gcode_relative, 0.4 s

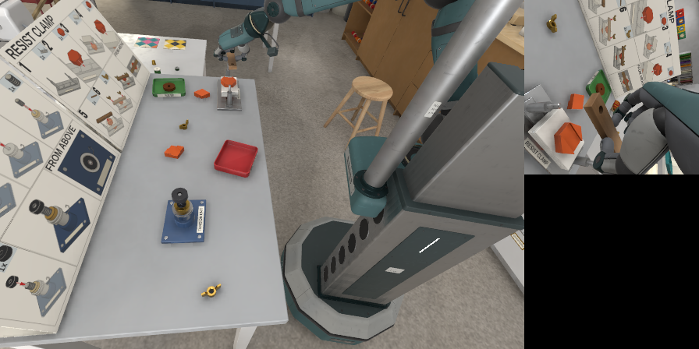R 297 609 143, 48 11 -87, -23 97 -1, 10, tips 17 29 107, 19 63 108, 6 45 63. Base. Camera -507 456 539, 66 -1 -75, 12 -99 11

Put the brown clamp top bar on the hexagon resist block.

G91 G1 X0.0 Y0.0 Z0.0 A0.0 B0.0 C0.0 S0.0
M100 (base) 13.2 0.0 0.2
